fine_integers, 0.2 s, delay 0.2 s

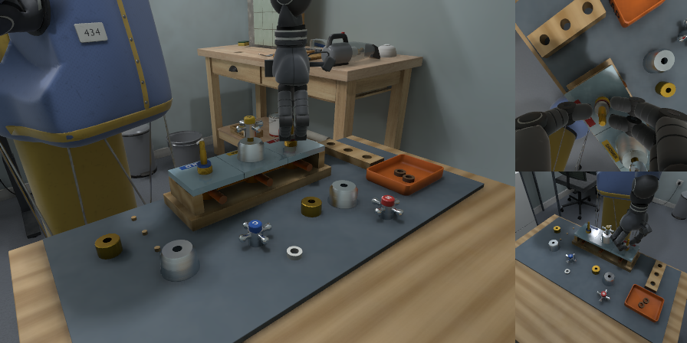R 632 27 919, 0 0 -100, 53 -85 0, 24, tips 0 -24 159, 15 23 160, -15 23 160. Camera 941 -592 1165, -48 76 -43, 85 52 -3
63169,2663,91924,30162,8739,-17,2424,0,-2419,15858,1517,2251,16048,-1517,2258,16024

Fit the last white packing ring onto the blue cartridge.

63235,2625,95239,30161,8738,-14,3201,0,-2819,15858,1517,2651,16048,-1517,2658,16024
